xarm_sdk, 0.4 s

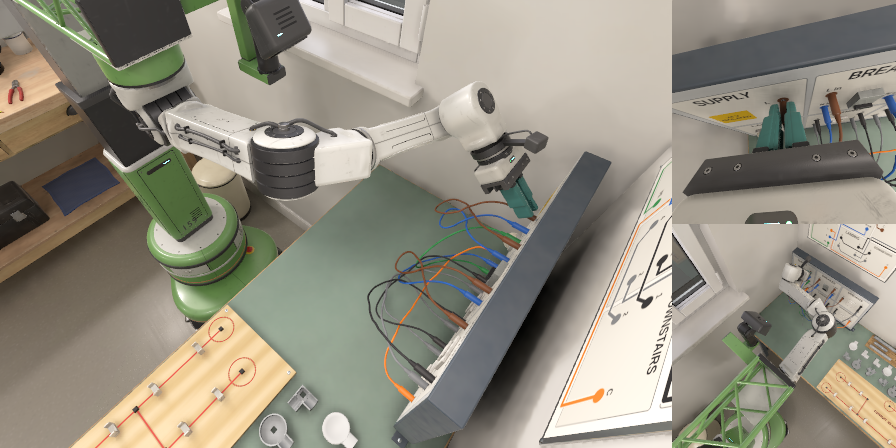R 1003 312 1171, 76 -1 -65, -1 -100 1, 10. Base. Camera 994 -226 1691, -39 43 -81, 76 65 -2
arm.set_servo_cartesian([1003.3, 311.7, 1170.8, 179.5, -49.2, -0.3])
arm.set_gripper_position(91)
base.move(0.0, 0.0, 0.0)

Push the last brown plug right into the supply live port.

arm.set_servo_cartesian([1013.0, 311.8, 1171.8, 179.8, -49.9, -0.3])
arm.set_gripper_position(0)
